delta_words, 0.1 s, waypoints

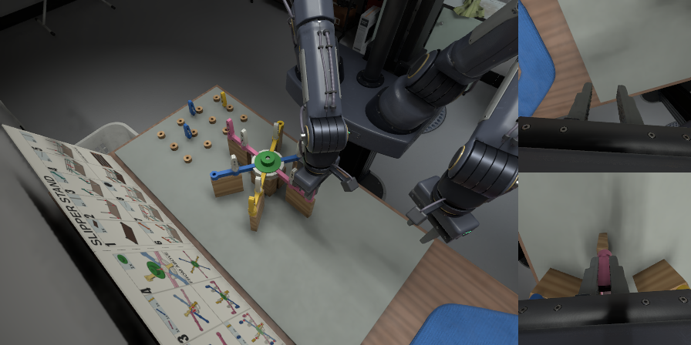R 120 679 398, 0 100 1, -70 0 -71, 12. L 327 608 264, 0 100 0, -37 0 93, 32. Base. Camera 817, -2 83 56, 100 2 0

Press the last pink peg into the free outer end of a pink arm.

R right 0 cw 1 close 12 L up 1 away 1 tipaway 0 B500500500
